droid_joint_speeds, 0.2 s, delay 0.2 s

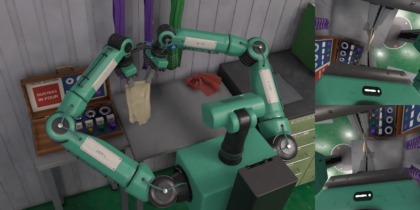R joints 123 11 -91 79 -49 80 -26, 536 109 298, -4 38 -92, 99 11 0, 2. L joints 123 43 -87 95 122 -102 -24, 528 189 304, 1 -17 -98, -99 -10 1, 3. Torso joints 461. Base. Camera -528 554 1282, 65 -30 -70, -40 -92 3

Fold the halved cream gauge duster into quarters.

[0.07, -0.21, -0.07, -0.14, 0.01, -0.12, 0.29, 1.00, -0.03, 0.12, 0.02, -0.09, -0.06, -0.15, -0.46, 0.99, 0.001, 0.000, 0.000, 0.00]
